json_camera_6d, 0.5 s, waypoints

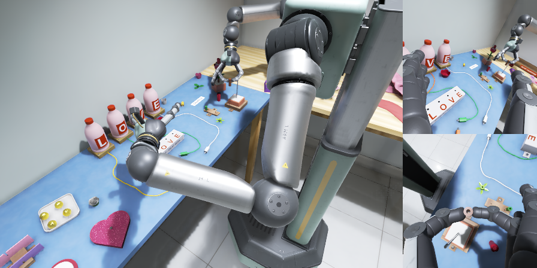R 135 -249 1112, -3 100 1, -99 -3 11, 7, tips 0 -15 128, 23 79 144, 0 10 130, -23 79 144. L -150 -71 769, 0 -60 80, 95 -25 -19, 126, tips 0 76 145, 23 -74 147, 0 -74 147, -23 -74 147. Base. Camera 1492, -4 -76 -65
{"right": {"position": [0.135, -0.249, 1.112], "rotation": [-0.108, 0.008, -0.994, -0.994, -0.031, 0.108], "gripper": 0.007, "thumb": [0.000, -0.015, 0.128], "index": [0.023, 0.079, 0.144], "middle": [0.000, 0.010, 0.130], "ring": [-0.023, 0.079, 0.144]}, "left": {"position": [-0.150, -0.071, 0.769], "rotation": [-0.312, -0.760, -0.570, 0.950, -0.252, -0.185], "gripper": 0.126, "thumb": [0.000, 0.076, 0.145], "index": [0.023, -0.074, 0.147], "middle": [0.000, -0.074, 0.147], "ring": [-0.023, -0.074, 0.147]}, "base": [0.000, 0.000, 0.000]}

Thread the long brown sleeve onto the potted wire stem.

{"right": {"position": [0.182, -0.283, 1.112], "rotation": [-0.021, -0.006, -1.000, -0.999, 0.049, 0.021], "gripper": 0.000, "thumb": [0.000, -0.012, 0.127], "index": [0.023, 0.085, 0.142], "middle": [0.000, 0.006, 0.128], "ring": [-0.023, 0.085, 0.142]}, "left": {"position": [-0.149, -0.072, 0.769], "rotation": [-0.309, -0.760, -0.572, 0.951, -0.249, -0.183], "gripper": 0.126, "thumb": [0.000, 0.076, 0.145], "index": [0.023, -0.074, 0.147], "middle": [0.000, -0.074, 0.147], "ring": [-0.023, -0.074, 0.147]}, "base": [-0.001, 0.000, 0.000]}
